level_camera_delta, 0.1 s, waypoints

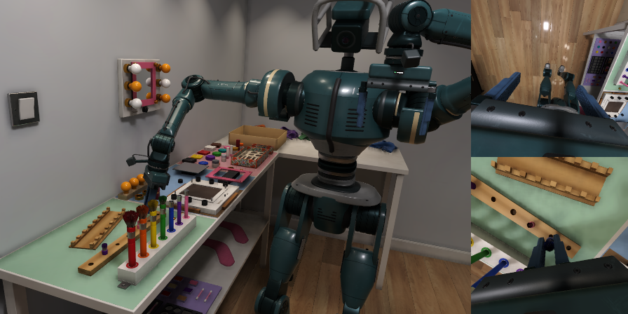R -261 482 1063, -21 97 -12, -45 1 89, 17. L 329 119 716, 0 100 0, -88 0 48, 110. Base. Camera 556, 1 27 96, 100 -5 0

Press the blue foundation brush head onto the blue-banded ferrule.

R507452492500500500483 L500500500 B501500500
